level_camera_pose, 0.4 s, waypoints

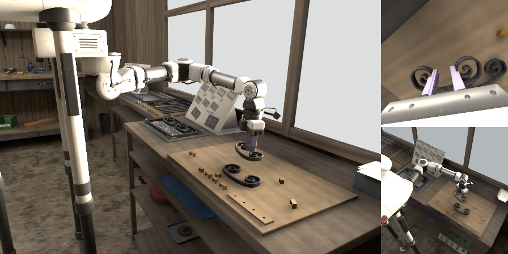R 227 364 953, 1 100 0, 14 0 -99, 29. Base. Camera 434, 0 28 96, 100 -1 0
R557591488501600500514500401029 B500500500

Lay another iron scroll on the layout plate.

R547591498500600500484500401035
